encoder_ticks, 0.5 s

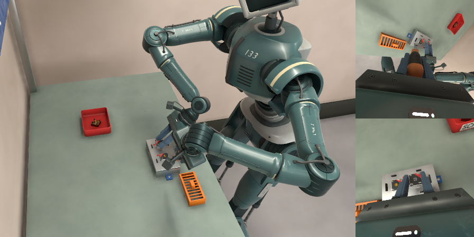R joints 89 3 -124 116 -144 88 132, 404 -3 70, 71 -5 -71, -7 -100 0, 31. L joints 70 69 -64 108 -65 80 48, 417 232 227, -3 -57 -82, 21 -81 55, 29. Torso joints 411. Base. Camera 726 953 1000, -29 -72 -63, -94 34 4
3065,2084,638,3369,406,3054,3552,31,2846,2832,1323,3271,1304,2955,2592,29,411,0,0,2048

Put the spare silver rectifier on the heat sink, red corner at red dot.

3056,2085,630,3369,396,3054,3558,25,2846,2832,1323,3271,1305,2955,2592,0,411,0,0,2048
